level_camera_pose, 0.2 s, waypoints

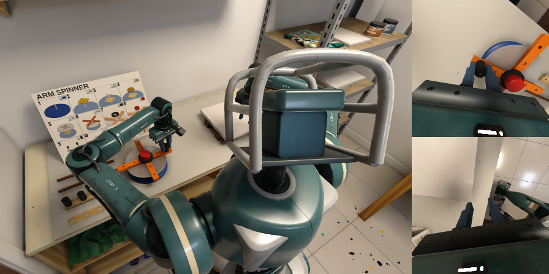R 202 582 699, 0 100 -1, 79 -1 -61, 34. L -135 679 606, 0 100 -1, -70 -1 -71, 23. Base. Camera 771, 4 71 70, 100 -5 0
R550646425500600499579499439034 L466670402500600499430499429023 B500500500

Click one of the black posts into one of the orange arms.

R551646425 L466673402496600497430495429015
